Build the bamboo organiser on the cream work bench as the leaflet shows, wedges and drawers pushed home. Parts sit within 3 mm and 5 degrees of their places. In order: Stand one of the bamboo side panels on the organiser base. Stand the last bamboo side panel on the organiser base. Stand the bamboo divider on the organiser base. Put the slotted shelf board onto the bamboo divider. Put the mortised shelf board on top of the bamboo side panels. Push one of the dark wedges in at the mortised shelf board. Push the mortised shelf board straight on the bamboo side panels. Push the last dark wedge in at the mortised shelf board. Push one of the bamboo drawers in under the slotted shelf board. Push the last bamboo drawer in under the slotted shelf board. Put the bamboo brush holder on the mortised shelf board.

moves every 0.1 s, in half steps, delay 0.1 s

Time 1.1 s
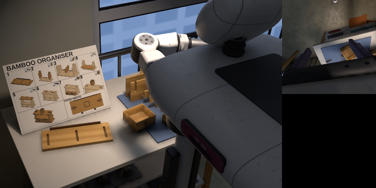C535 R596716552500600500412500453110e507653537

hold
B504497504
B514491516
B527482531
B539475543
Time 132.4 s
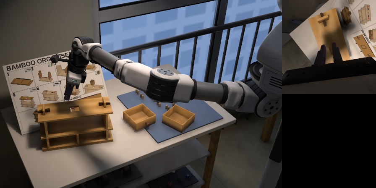C535 R439713548468595498492500600033e522656482

R607516513503534497500
R607522513503534497500
R607528511501534497500
R605530512501534497500
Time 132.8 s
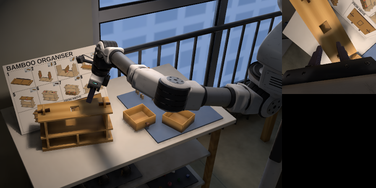C535 R462717550470595507518499598042e528654468

R604532514501534497500
R604536514502534499500
R602542515503534501500
R600544516503534501500
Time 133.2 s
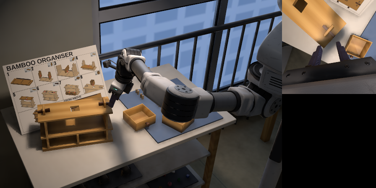C535 R484724553472595515542498591042e532656458

R596548517503534501500
R593554518503534501500
R588560522503534503500
R579566523503532503500
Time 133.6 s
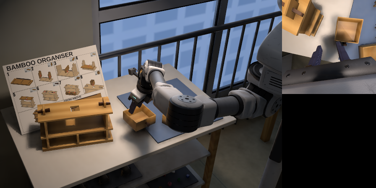C535 R505735556475594524564498577042e533661455

R562572523504530505500
R543570524502528506500
R523556521501520504500
R508540514501514502500
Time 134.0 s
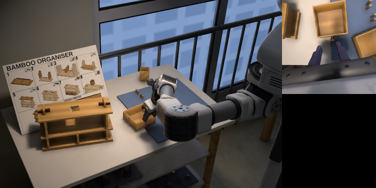C535 R517750561478593531579499561042e530670457

R502520506
hold
R500500500
hold
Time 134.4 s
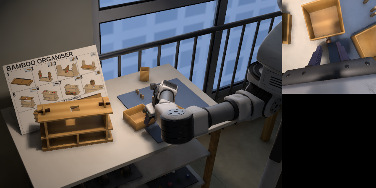C535 R518754562478592532581499558042e530672457

R498502501
R497514503
R495528508
R490538512
R488540513501500502500
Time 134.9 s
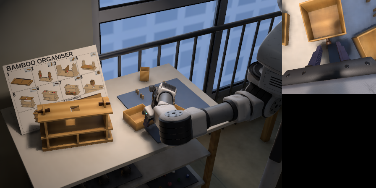C535 R517759564478592532581499558042e528676459

R492536512
R493528509
R496516506
hold
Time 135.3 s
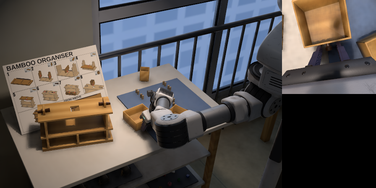C535 R515765566478592532581499558042e527681462

hold
R500500500500500500460
R500500500500500500460
R500500500500500500460
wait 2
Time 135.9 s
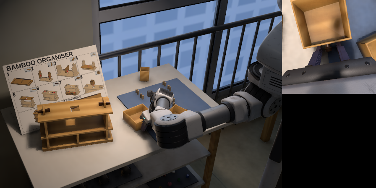C535 R515765566478592532581499558028e527681462

R500500500500500500472
hold
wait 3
R502484493
R502468482500502500500
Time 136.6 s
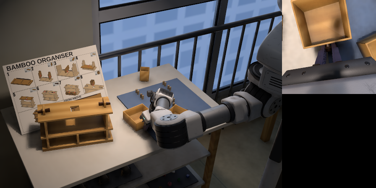C535 R515765566478592532581499558016e527680461

R505458456500506500500
R505460428500510500500e548442435
R500468408502512499500
R493478396502512499500
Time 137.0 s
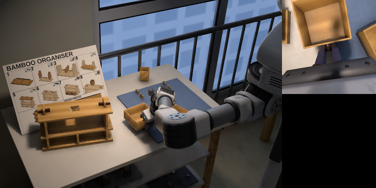C535 R516757554479592533584500554016e537669448

R485486392500510500500
R475492394500510500500
R466498398500512500500
R458502400500512500500
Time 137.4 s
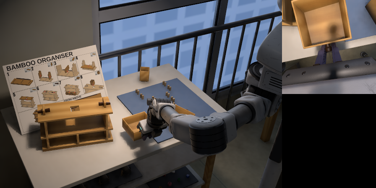C535 R510754529483592536589499545016e554660434

R447504405500512500500
R435508413500512500500
R423512426500512500500
R413516441501512502500
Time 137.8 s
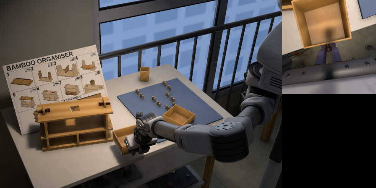C535 R498755512486592537592499538016e560663428

R403520464501512502500
R398524485501512502500
R405522508499512503500
R417520523499510503500
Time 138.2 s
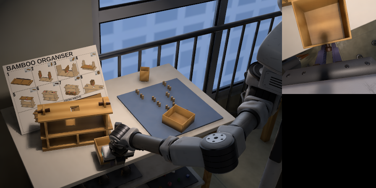C535 R477760506489591539595499530016e550675434

R440514527501508502500
R461510521
R481504512
hold
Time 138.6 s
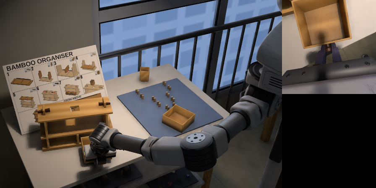C535 R466763511490591540597499525016e543680440

hold
R500498500500502500500
hold
hold
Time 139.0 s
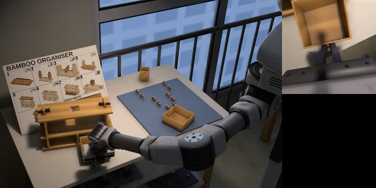C535 R465763511491591540597499524016e543680441

R498502505
R498502511
R497502514
R497500514
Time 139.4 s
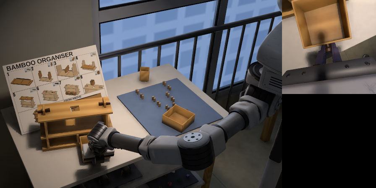C535 R465763513491591540597499524016e542680442

R497500514
R496500512
R497500508
R499500503501500502500
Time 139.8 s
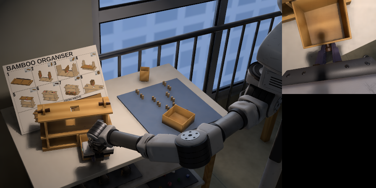C535 R464763515491591540597499524016e540680443

hold
hold
R497498514
R492498529
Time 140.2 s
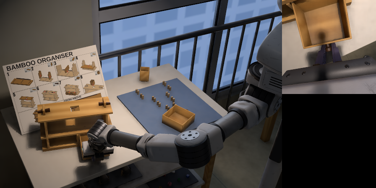C535 R464763516490591540597500525016e540680443

R488500543498500501500
R487500550
R486500554
R484500555
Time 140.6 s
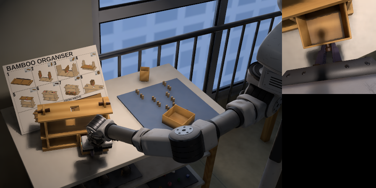C535 R462763525490592539597500524016e534680450

R486500554
R487500550
R490500536
R495500526
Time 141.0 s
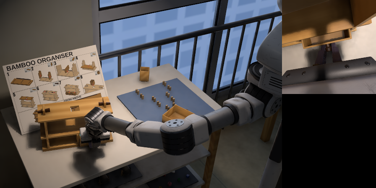C535 R459763537490592539597500524016e529680457

R496500517
R497500514
hold
R499500503
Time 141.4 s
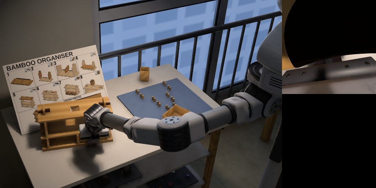C535 R458764540490591539597500524016e528681460

hold
hold
R500500500500500500516
hold
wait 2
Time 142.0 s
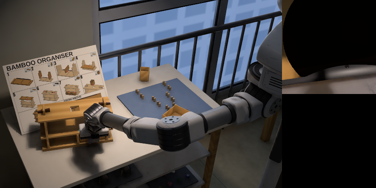C535 R458764540490591539597500524019e528681460

hold
hold
R500498500
R502488495
R503476490
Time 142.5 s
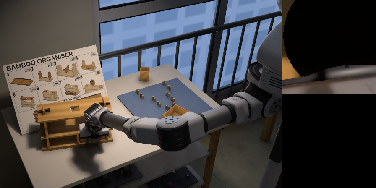C535 R458763540490591539597500524032e528680459

R504462483
R506456481
R504460483
R502470489
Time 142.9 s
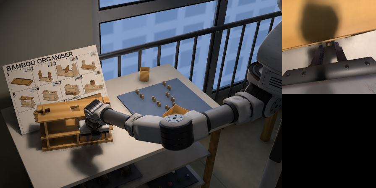C535 R459755536489591539597501525032e531675455

R502486493
R501496497
hold
hold
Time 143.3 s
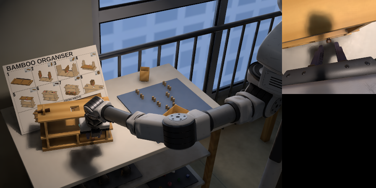C535 R459752535490591539597500524032e531674455

R515490499500500500510
R533480498
R556470500
R573468507
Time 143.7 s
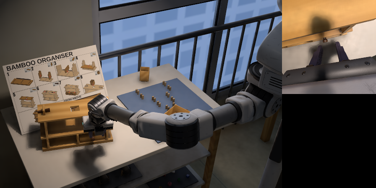C535 R466748535489591539597501525042e534670451

R589474514498502501500
R596480522494506502500
R599486529488512507500
R598490533482518509500
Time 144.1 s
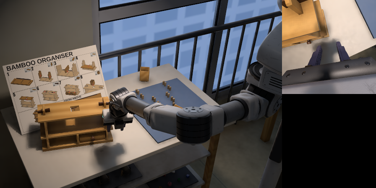C535 R489743540488593534598506518042e540658447

R598494538478522510500e494458524
R597496540476522509500e484486525
R594498544476522509500e473506530
R590500547476524509500e463498550
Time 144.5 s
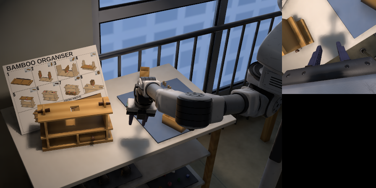C535 R508743547485597521599515502042e537653453

R590502551475524507500e453502563
R589502554475524507500e447512580
R587504555476524505500
R585504555475524503500
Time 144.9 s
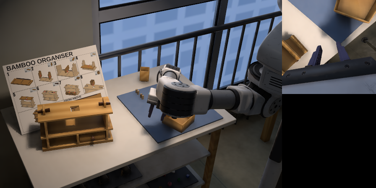C535 R527743558481598506596519481042e527653470

R585506560474524504500
R584508563474524504500
R578510565475524501500
R574510566474522499500
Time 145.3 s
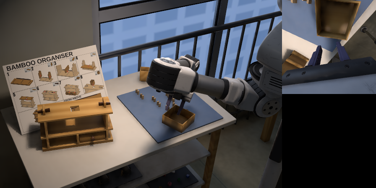C535 R545745571478597491590516460042e520652502

R572514571474522499500
R567518575476522498500
R554526569475522497500
R539530562478520498500
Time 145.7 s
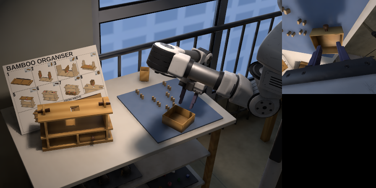C535 R559749586476594476582506444042e523657534

R524530547484514497500
R511524530490510497500
R503512514
R500504504
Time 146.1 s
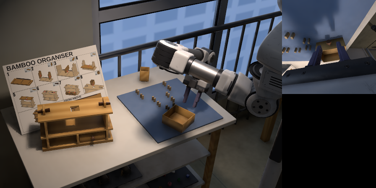C535 R563754593475592469578500437042e527663545

R498500501500500500500
hold
R500502500
R496514495
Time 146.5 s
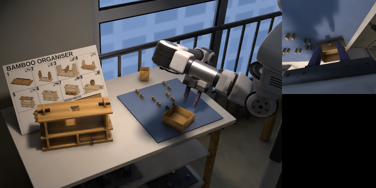C535 R563754593475592469578500437042e527663545

R492526490
R489536487
R489540487
R491538486
